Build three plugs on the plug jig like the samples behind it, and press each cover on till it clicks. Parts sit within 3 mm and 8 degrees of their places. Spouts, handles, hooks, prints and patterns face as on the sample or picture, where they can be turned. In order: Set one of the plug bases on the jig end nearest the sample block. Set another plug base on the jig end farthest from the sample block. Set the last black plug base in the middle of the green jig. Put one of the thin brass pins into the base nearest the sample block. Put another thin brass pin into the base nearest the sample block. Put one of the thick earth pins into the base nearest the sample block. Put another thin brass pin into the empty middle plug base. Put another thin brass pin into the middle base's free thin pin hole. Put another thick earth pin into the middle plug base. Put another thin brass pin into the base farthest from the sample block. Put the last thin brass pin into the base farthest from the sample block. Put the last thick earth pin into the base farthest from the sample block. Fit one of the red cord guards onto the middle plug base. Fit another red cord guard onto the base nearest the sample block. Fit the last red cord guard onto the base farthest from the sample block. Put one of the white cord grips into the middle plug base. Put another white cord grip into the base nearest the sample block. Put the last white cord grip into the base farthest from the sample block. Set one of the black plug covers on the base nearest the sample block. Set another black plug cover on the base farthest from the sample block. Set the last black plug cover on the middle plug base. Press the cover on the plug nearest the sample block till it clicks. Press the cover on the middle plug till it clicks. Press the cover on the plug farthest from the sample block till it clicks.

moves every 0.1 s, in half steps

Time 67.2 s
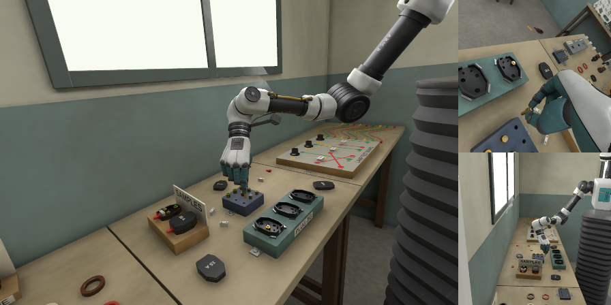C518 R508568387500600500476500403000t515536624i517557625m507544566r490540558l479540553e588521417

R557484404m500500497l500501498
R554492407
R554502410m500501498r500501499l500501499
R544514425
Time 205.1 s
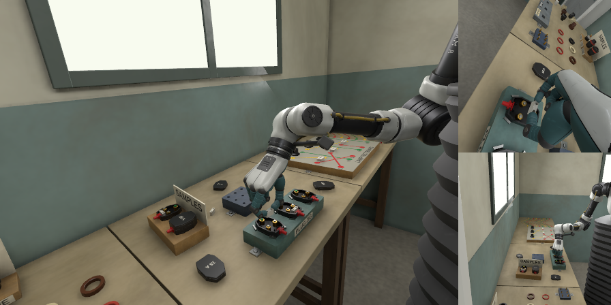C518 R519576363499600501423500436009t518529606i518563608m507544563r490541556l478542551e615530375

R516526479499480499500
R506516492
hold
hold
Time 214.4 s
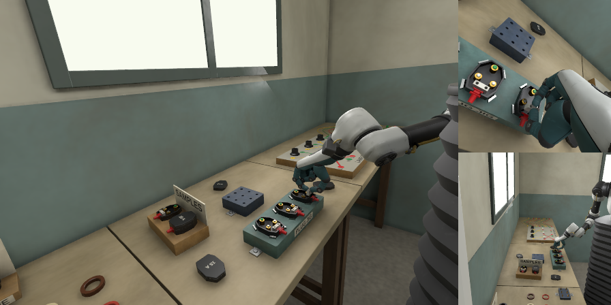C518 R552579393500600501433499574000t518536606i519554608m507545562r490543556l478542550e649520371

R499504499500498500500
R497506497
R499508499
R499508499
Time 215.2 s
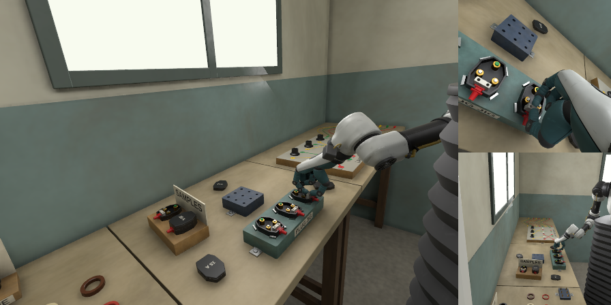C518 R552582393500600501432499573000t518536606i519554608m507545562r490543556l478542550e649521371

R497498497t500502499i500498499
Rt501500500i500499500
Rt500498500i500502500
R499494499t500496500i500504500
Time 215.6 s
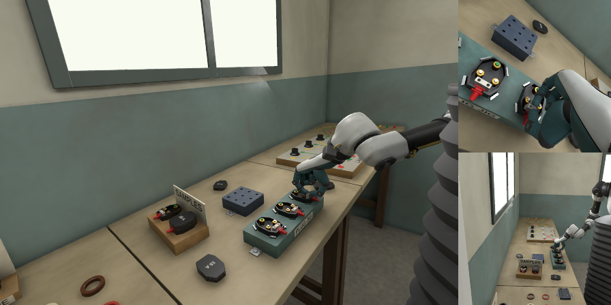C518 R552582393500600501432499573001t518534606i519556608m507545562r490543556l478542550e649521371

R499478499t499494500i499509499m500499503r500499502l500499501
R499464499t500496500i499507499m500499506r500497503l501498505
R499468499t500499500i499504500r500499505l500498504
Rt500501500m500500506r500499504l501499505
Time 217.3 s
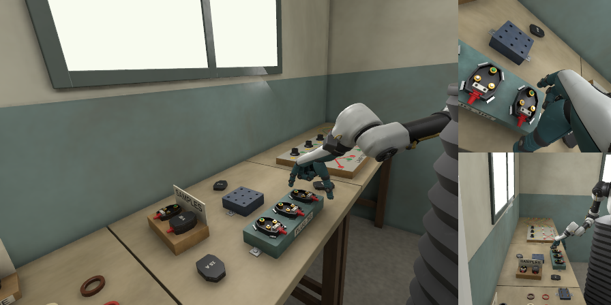C518 R552577393500600501432499573072t515488623i515606624m506544574r490541566l479539560e649520373

hold
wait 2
R484488507500498500500t500511502i500490502
R469478520500494500500t500518502i500482502
R446478536500488500500t500516501i500484501
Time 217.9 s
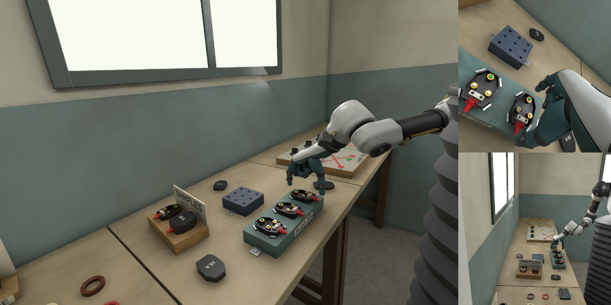C518 R549574395499600500430499572051t516501625i515591626m506544574r490541566l479539560e647519377

R429486550500484500500t500512500i500488500
R415492559500482500500t500507500i500493500l500500499
R412496562500482500500t501525497i502475497m501500497r500500498l500500498
R413500560500482500500t500511500i500492500m500500499r500500499l500500499
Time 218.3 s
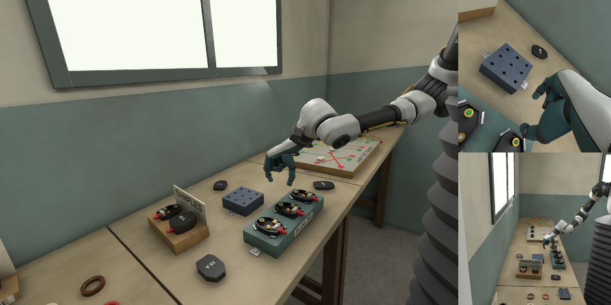C518 R532574408500600500422500562021t516521624i516571625m506544573r490541565l479539559e634517392

R413502560500482500500t499495500i499507500m500500501r500500501l500500501
R413504560501482501500t499487501r500500501
R413506560501482501500
R415508559501482501500i500502500
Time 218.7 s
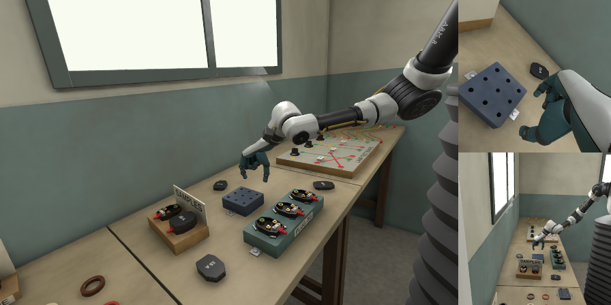C518 R514575420500600500414500552038t515511624i515583625m506544574r490540566l479539560e617518396

R413508560500482500500
R415512562501482499500
R416514560503482500500
R420516556501482501500
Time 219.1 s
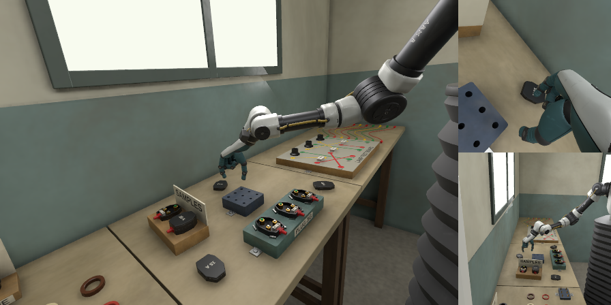C518 R497578433500600500408500540039t515510624i515583625m506544574r490540566l479539560e596518394

R426516550501484501500
R442518541501488501500
R459518527500490500500
R480512511
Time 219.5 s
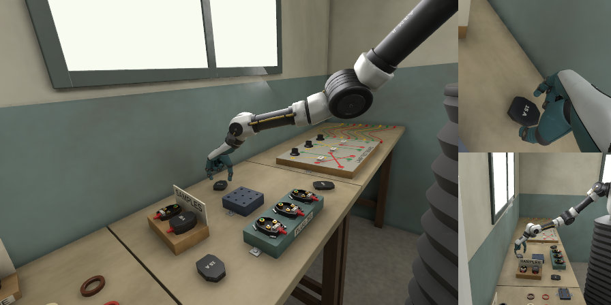C518 R486583441500600499405500532039t515510624i515583625m506544574r490540566l479539560e575512391

hold
R504498496503500500500
hold
hold
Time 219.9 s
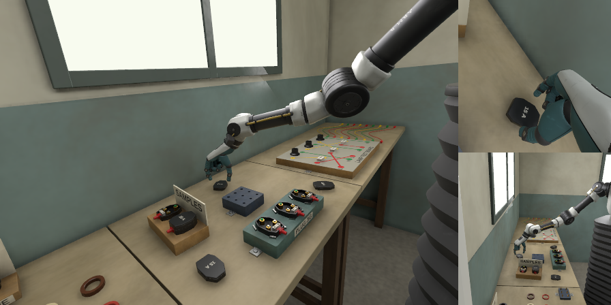C518 R486583441500600500405500532039t515510624i515583625m506544574r490540566l479539560e572511391

R501506499
R501518499
R501524499
R501520499
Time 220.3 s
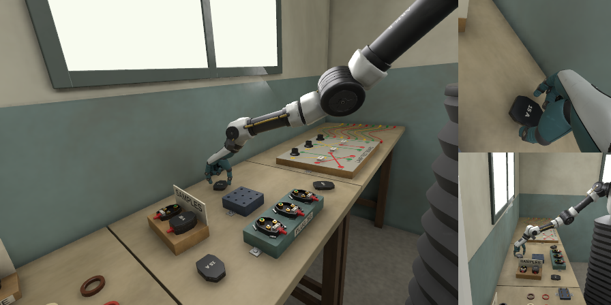C518 R485587441500600500405500532039t515510624i515583625m506544574r490540566l479539560e569510389

R503514497
R504508496
R503502497
hold
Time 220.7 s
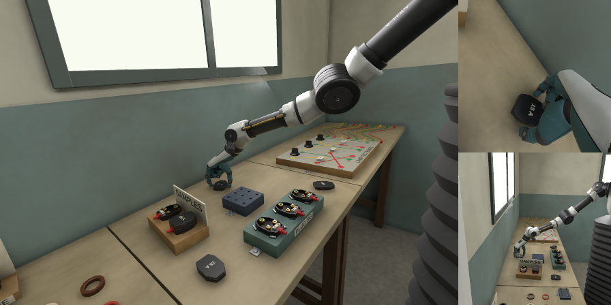C518 R485590441500600500405500532039t515510624i515583625m506544574r490540566l479539560e566508388

hold
hold
R504494496
hold
Rt500506500i500495500
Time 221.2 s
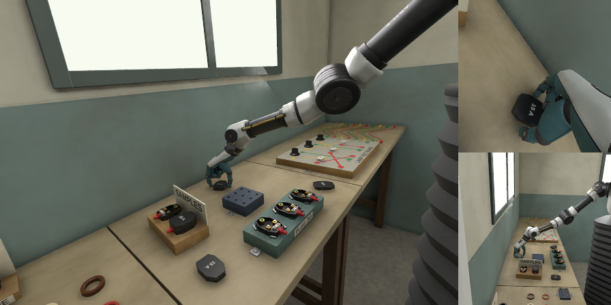C518 R485590441500600500405500532038t515510624i515583625m506544574r490540566l479539560e566509388

hold
Ri500495500
Rt500504500i500495500
Ri500495500
Rt500499500i500499500
Rt501507499i501493499m500500499r500500499l500500499
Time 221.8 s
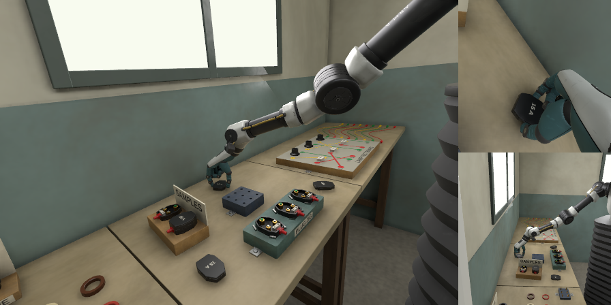C518 R485590441500600500405500532030t515515625i515577625m506544574r490540566l479539560e566509388

Rt501516497i501485497m500500497r500500497l500500497
Rt502522495i502479495l501500497
Rm500500497r500500497
R503484494500498500500t502522495i503478495m500500497r500500497l501501498
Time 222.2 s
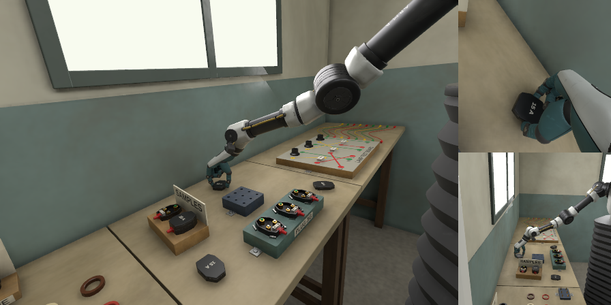C518 R485590441500600500405500532026t515518624i515575625m506544571r490540562l479539557e566509388

R506464489500496500500t501521496m500500497l501500498
R514452475500490500500m500500497r500500497l500500498
R523452452500482500500m500500497l500500498
R530458434500476500500m500500497r500501497l500500498
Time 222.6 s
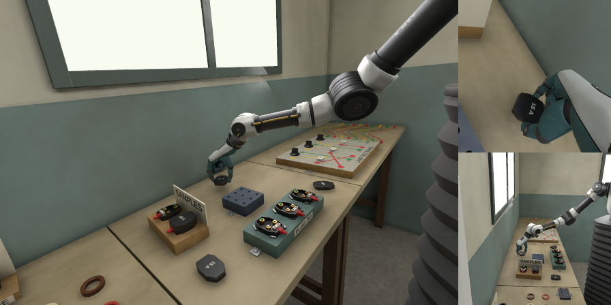C518 R488582435500600500403500523027t515518624i516575625m506544567r490540559l479540554e578514391

R533462417499468501500
R539464403499462501500t502522495m500500497r500501498l500501498
R542470394499458501500
R543476393500458500500
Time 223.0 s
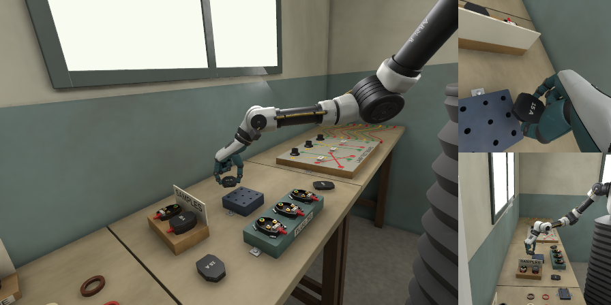C518 R496576416499600501400499498027t515518624i516575625m506544563r491541557l479541552e595518395

R543480393499456499500m500501499r499501499l500501499
R542482391499456499500
R542486391497456500500
R540488390497456500500
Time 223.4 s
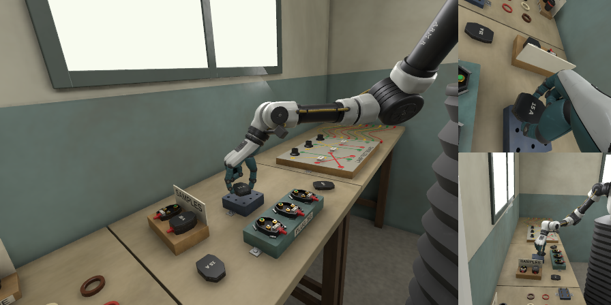C518 R505573394500600500405500468027t515518624i516575625m506545563r490542556l478542551e606520394

R542490391500456500500
R542492391500456500500
R542498394499458499500
R538500398499460499500
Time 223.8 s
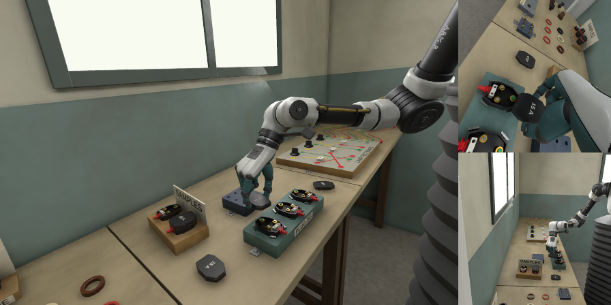C518 R514572373500600501419500442027t515518624i516575625m506545563r490542556l478542551e611524387

R529508418497468500500
R520516444499478501500
R509514472500488500500
R503506489
